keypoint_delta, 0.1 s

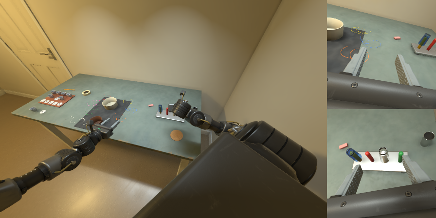R 85 497 523, 1 66 75, 100 0 -1, 80. L -325 550 447, 29 23 93, 95 -1 -30, 58. Camera 684, 0 70 71, 100 0 0

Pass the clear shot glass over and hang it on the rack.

done
